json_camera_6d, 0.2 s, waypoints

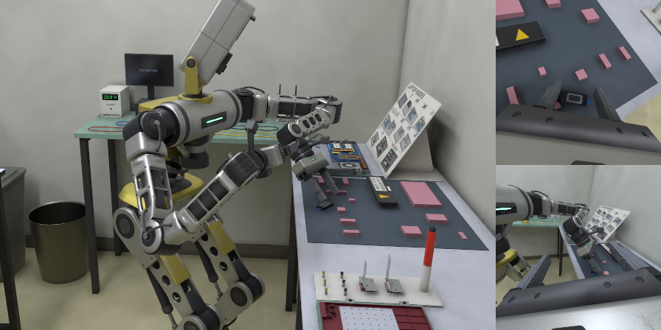R 64 -35 1371, 37 -21 90, 88 -22 -42, 110. L 233 84 1539, 53 83 -19, -63 24 -74, 60. Base. Camera 1415, 2 -95 -32
{"right": {"position": [0.064, -0.035, 1.371], "rotation": [-0.285, -0.953, -0.104, 0.883, -0.219, -0.416], "gripper": 0.110}, "left": {"position": [0.233, 0.084, 1.539], "rotation": [0.566, -0.506, -0.651, -0.635, 0.237, -0.736], "gripper": 0.060}, "base": [0.000, 0.000, 0.000]}

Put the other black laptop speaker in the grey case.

{"right": {"position": [0.065, -0.034, 1.371], "rotation": [-0.286, -0.953, -0.104, 0.882, -0.219, -0.416], "gripper": 0.110}, "left": {"position": [0.234, 0.102, 1.546], "rotation": [0.566, -0.506, -0.652, -0.635, 0.237, -0.735], "gripper": 0.060}, "base": [0.000, 0.000, 0.000]}
